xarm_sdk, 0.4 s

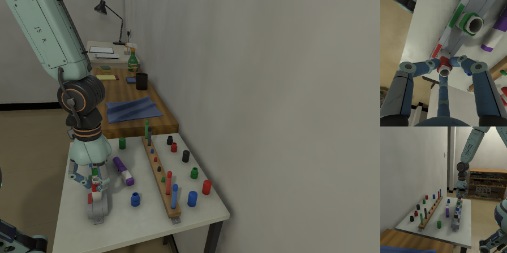R 340 -118 88, 2 0 -100, 100 1 2, 20, tips 0 -15 144, 17 10 146, -16 9 146. Base. Camera 375 -611 519, 36 81 -46, 93 -35 11
arm.set_servo_cartesian([340.3, -117.9, 88.3, 178.8, 0.2, 90.6])
arm.set_gripper_position(118)
arm.move_thumb(0.0, -15.4, 144.3)
arm.move_index(17.0, 9.9, 145.8)
arm.move_middle(-16.1, 8.9, 145.5)
base.move(0.0, 0.0, 0.0)

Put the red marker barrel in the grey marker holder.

arm.set_servo_cartesian([339.9, -118.3, 73.8, 178.9, 0.1, 90.5])
arm.set_gripper_position(31)
arm.move_thumb(0.0, 4.3, 133.3)
arm.move_index(-15.9, -3.6, 123.9)
arm.move_middle(15.3, -5.1, 124.5)
base.move(-0.1, 0.2, 0.0)
